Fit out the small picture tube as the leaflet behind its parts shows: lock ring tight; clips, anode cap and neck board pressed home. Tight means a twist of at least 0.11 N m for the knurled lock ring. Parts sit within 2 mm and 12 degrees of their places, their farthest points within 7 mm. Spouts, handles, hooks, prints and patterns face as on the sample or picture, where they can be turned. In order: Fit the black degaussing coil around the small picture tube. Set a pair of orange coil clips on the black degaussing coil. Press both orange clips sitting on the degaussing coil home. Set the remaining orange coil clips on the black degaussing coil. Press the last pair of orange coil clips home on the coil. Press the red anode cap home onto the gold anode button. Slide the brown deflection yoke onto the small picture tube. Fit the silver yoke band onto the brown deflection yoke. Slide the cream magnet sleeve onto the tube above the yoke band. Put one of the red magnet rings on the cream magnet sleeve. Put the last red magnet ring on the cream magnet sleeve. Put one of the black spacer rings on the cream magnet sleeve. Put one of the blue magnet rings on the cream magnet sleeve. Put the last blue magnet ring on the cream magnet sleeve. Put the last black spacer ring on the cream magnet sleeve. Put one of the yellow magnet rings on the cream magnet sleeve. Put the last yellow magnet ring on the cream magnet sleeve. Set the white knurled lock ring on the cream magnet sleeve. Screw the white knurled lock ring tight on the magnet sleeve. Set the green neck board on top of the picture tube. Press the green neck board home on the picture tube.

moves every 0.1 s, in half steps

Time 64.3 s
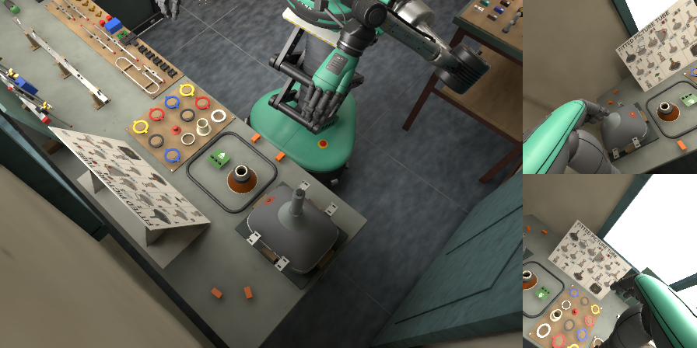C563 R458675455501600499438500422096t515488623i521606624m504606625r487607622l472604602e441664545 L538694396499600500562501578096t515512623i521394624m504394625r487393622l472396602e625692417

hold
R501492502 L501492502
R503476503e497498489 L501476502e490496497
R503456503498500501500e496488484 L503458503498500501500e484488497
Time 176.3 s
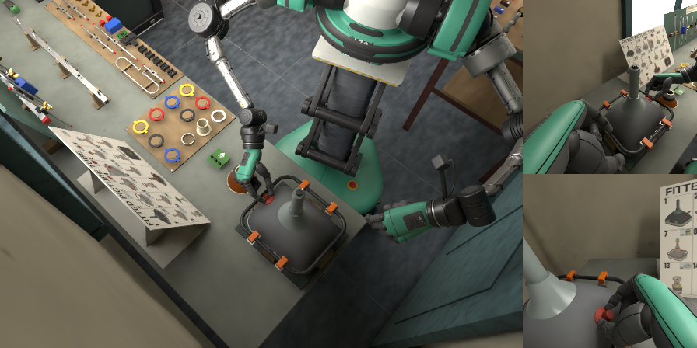C563 R505762363552567447430498429006t518532624i516563626m507545562r490543556l478542551e463716483 L571721334479588542589500545022t515479625i515428625m506457574r490460566l479461560e661702380

Rt498487500i499515499r500499503l501497503
Rt498483500i499518499m500499508r500498507l501498505
Rt498482500i500517500l500499503
Rt499483500i500514500m500500506r500500504l500500502
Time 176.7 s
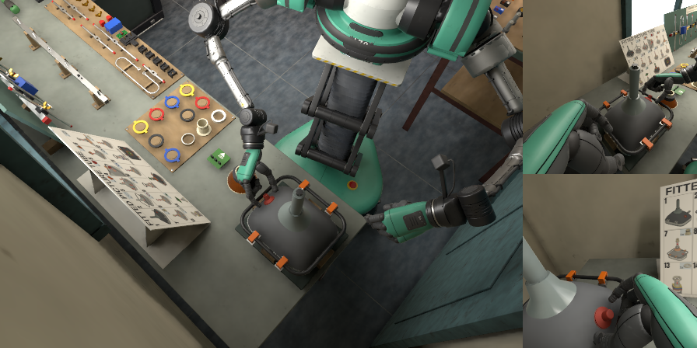C563 R505762363552567447430498429036t515513624i515583625m507543571r490541563l478539556e463716483 L571721334479588542589500545022t515479625i515428625m506457574r490460566l479461560e661702380

Rm500500504r500500502l500500502
Ri500504500r500500502
Rl501500502
Rl501500502
Rr500499501
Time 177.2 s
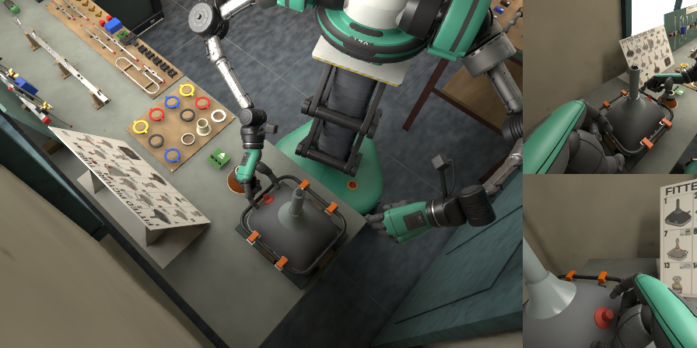C563 R505762363552567447430498429047t515504624i515589625m507543574r490541565l479539559e463716483 L571721334479588542589500545022t515479625i515428625m506457574r490460566l479461560e661702380

R494494505
R486484513
R475480530503494505500
R463482550509486511500
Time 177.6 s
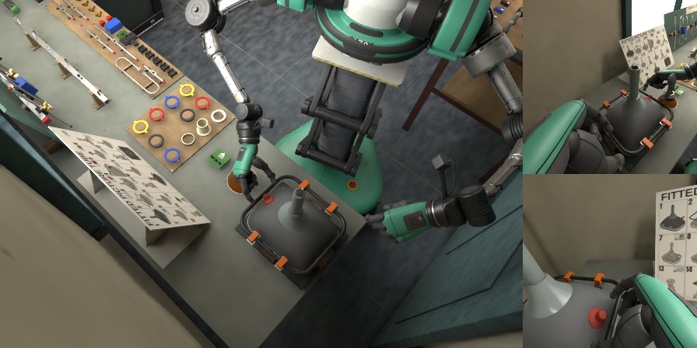C563 R503759366552568448431498428047t515504624i515589625m507543574r490540566l479539559e461713486 L571721334479588542589500545022t515479625i515428625m506457574r490460566l479461560e661702380

R450494565513478518500
R446510572517474521500
R446524570517474521500
R449530562517476520500
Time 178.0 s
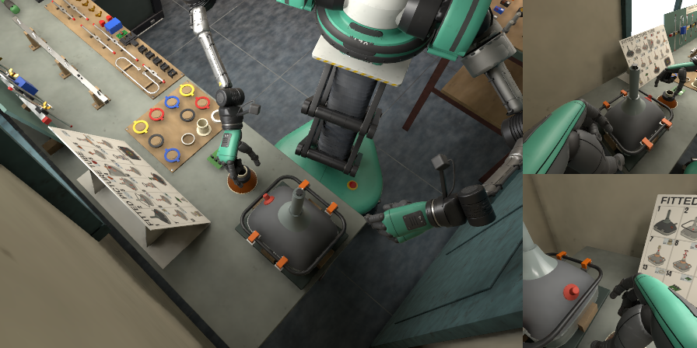C563 R491762382548581467445498416047t515504624i515589625m507543574r490540566l479539559e456699495 L571721334479588542589500545022t515479625i515428625m506457574r490460566l479461560e661702380

R456528550514480517500
R469520535511486513500
R481512522506492508500
hold
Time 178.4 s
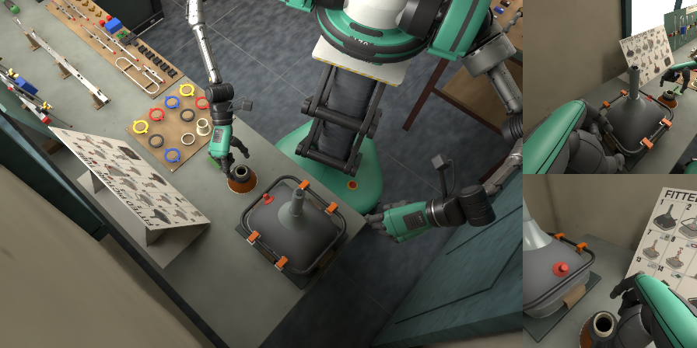C563 R485766389544587477453500412047t515504624i515589625m507543574r490540566l479539559e455694499 L571721334479588542589500545022t515479625i515428625m506457574r490460566l479461560e661702380

hold
hold
R502516501
R502532501
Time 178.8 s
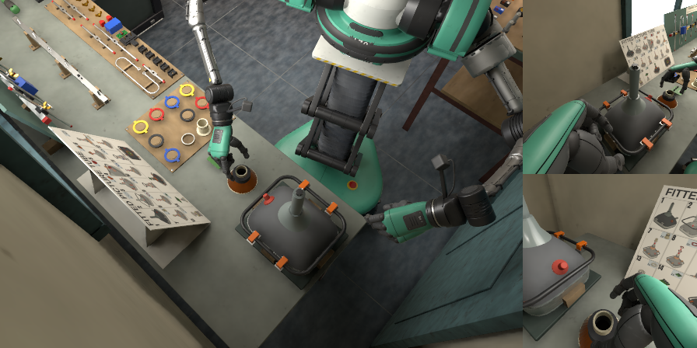C563 R485768389544587477453500412047t515504624i515589625m507543574r490540566l479539559e455694499 L571721334479588542589500545022t515479625i515428625m506457574r490460566l479461560e661702380

R501542502
R502540501
R500536500
R500530500
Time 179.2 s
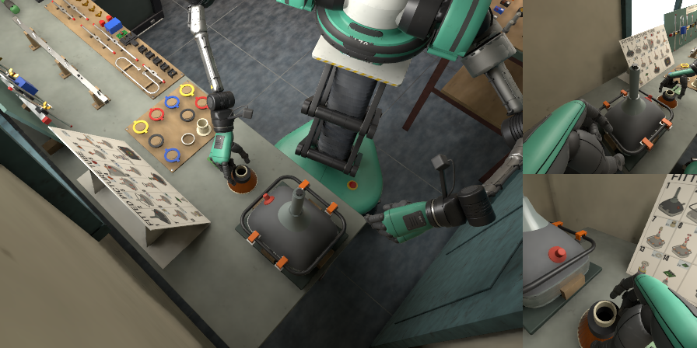C563 R485776390544587477453500412047t515504624i515589625m507543574r490540566l479539559e456698497 L571721334479588542589500545022t515479625i515428625m506457574r490460566l479461560e661702380

R500518500
hold
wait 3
Rt500503500i500496500
Rt500509500i500491500
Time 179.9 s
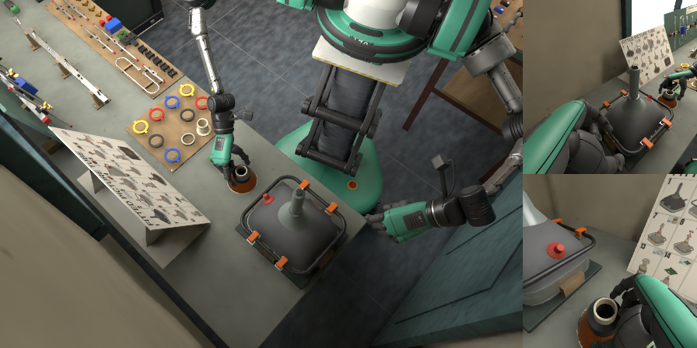C563 R485778389544587477453500412047t515504624i515589625m507543574r490540566l479539559e456699496 L571721334479588542589500545022t515479625i515428625m506457574r490460566l479461560e661702380

Rt500512500i500487500
Rt500511500i500488500
Rt500510500i500492500
Rt500503500i501495500
Rt501514498i502485498m500500498r500501498l500500498
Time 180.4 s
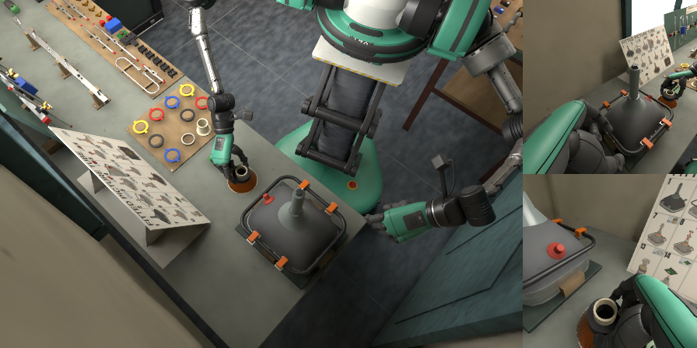C563 R485778389544587477453500412032t515514625i515579626m507543574r490540566l479539559e456699497 L571721334479588542589500545022t515479625i515428625m506457574r490460566l479461560e661702380

Rt501525495i503474494m500500497r500500497
R500498500t502528494i503472493m500500497r500500497l501500497
R502484501t502530493i503470492m500500497r500500497
R503466497m500500497r500500497l501501498
R512440487i504470492m500500497r500500497l500500498
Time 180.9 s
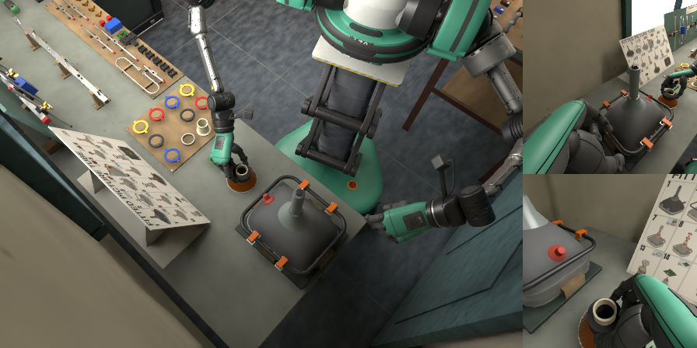C563 R485775389544587477453500412031t515515625i514578625m507543569r490540562l479539556e456698497 L571721334479588542589500545022t515479625i515428625m506457574r490460566l479461560e661702380

R521420479m500500497r500500497l500500498e493474494
R529404471e493474488
R530396467m500500497r500501497l500501498
R533394466
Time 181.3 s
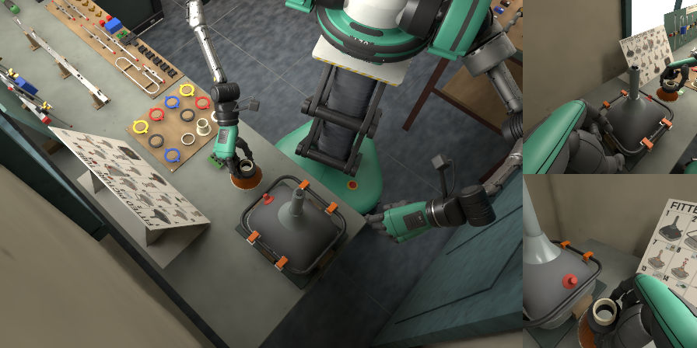C563 R490757384544587476453500412030t515515625i515578625m507543566r490540559l479540553e455694495 L571721334479588542589500545022t515479625i515428625m506457574r490460566l479461560e661702380

R533392466
R535392466m500501498r500501499l500501499
R535392466
R535392464
